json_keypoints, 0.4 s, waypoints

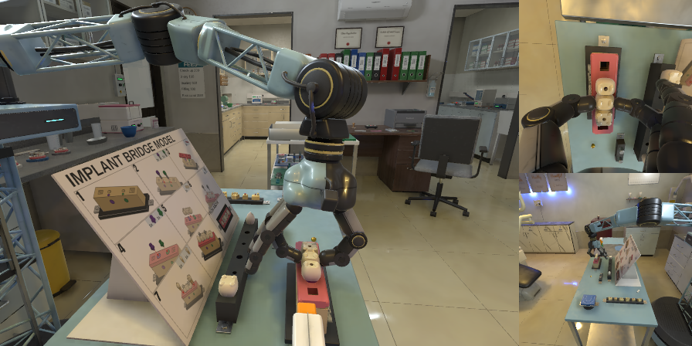R 901 -67 944, -7 -9 -99, -99 -11 8, 26, tips 0 -27 157, 30 94 177, 0 23 160, -30 99 175. Camera 917 -481 1224, -23 93 -29, 97 23 -1
{"arm": {"points": [908.6, -55.5, 1062.8, 923.6, -64.0, 941.8, 877.8, -69.2, 945.4], "thumb": [0.0, -26.9, 157.3], "index": [30.3, 94.4, 176.6], "middle": [0.0, 22.7, 160.4], "ring": [-30.3, 99.3, 174.9]}}

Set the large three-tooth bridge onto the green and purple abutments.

{"arm": {"points": [908.6, -55.5, 1062.6, 930.6, -63.2, 941.1, 870.5, -70.0, 945.7], "thumb": [0.0, -32.9, 157.8], "index": [30.3, 118.8, 161.9], "middle": [0.0, 30.4, 160.0], "ring": [-30.3, 115.4, 164.8]}}
